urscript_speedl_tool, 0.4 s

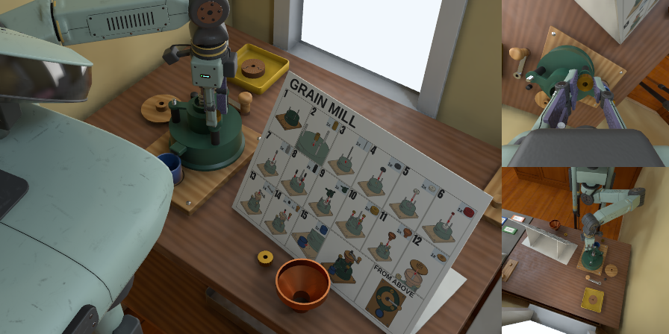R -77 841 938, 0 100 0, -16 0 -99, 26. Base. Camera 1004, 0 73 68, 100 1 0

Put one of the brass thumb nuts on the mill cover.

speedl(in_tool([0.000, 0.002, 0.023, 0.00, 0.00, 0.00]), a=5)
rq_move(219)
set_base([0.000, 0.000, 0.000])
